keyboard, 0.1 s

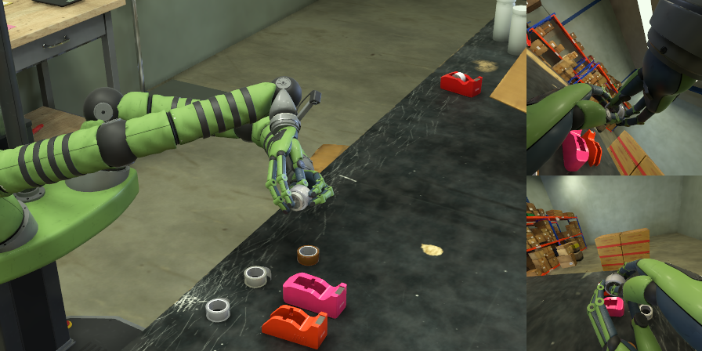R 75 813 1398, 47 71 -52, -62 -16 -77, 29, tips 26 77 137, 24 121 141, 6 121 144. L 15 821 1390, -54 -5 -84, -80 35 49, 38, tips 26 -64 142, 24 -119 141, 5 -115 143. Camera 986, -1 48 88, 100 3 0

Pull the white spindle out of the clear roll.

R> a1 x15 L> x15
